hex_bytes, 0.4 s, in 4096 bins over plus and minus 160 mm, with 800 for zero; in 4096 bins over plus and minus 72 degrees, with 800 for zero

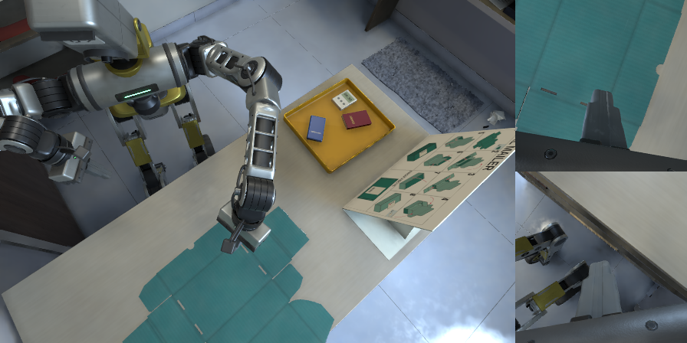R -358 720 281, 39 92 -3, -2 -2 -100, 0. L -22 730 105, -22 92 -33, -76 5 65, 0. Base. Camera 854, 4 92 38, 100 -5 0

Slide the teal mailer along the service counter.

7DE7D481F7C981E8A4FFF9D451AAB09F68C13E2FFF800800800
